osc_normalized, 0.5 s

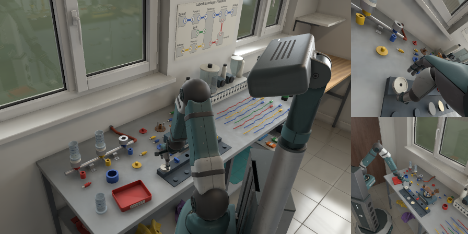R 268 -453 77, 0 0 -100, 39 -92 0, 67, tips 15 6 124, 22 88 125, 4 88 125. Base. Camera 115 641 1025, 9 -85 -53, -99 -14 5

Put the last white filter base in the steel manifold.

[-0.004, 0.009, -0.076, 0.000, -0.003, -0.008, -0.41, 0.000, 0.000, 0.000, 0.000, 0.000, 0.000, 0.000, 0.000, 0.000, 0.000, 0.000, 0.000]
